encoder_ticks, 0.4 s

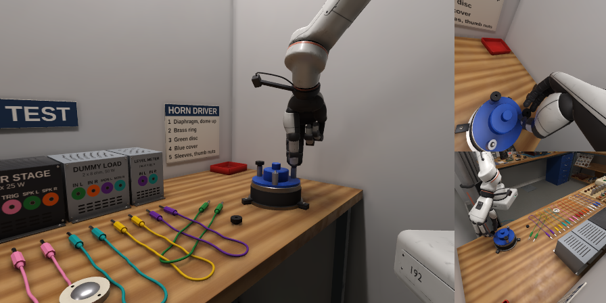R joints 56 0 130 -62 41 77, 260 -451 917, 0 0 -100, -25 -97 0, 24, tips 22 43 177, 34 88 178, 9 88 178, -15 61 80, -31 60 72. Torso joints 465. Base. Camera 422 260 1038, 4 -99 -14, -100 -4 0
2686,2047,3522,1346,2513,2923,24,22,43,177,34,88,178,9,88,178,-15,61,80,-31,60,72,465,0,0,2048

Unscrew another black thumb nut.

2621,2198,3336,1336,2931,3145,32,22,39,177,34,93,178,9,93,178,-14,58,91,-31,57,81,465,0,0,2048
